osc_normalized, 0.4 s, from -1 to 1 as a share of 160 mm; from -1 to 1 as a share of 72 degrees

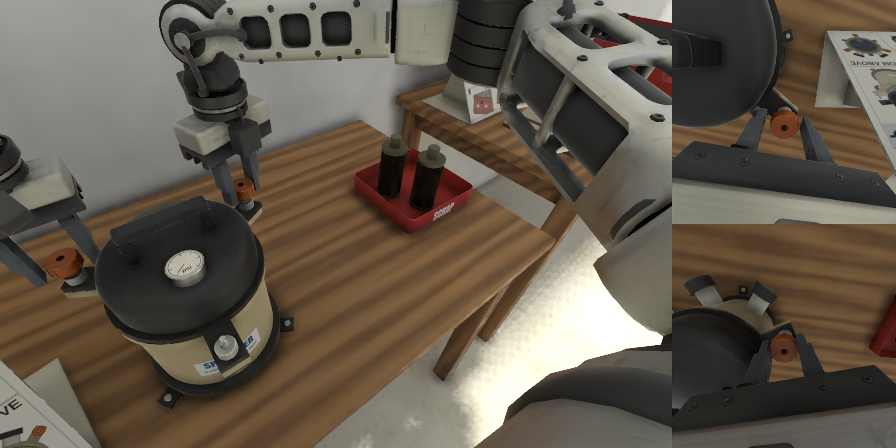R 511 -100 202, 0 0 -100, 44 -90 -1, 34. L 481 125 198, 0 0 -100, -11 99 0, 48. Base. Camera 112 -39 506, 62 -34 -70, -48 -88 0

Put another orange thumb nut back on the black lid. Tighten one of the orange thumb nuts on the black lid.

[0.002, 0.002, -0.019, -0.004, -0.005, 0.000, 0.99, -0.001, -0.001, 0.001, 0.003, 0.004, 0.708, 0.14, 0.000, 0.000, 0.000]
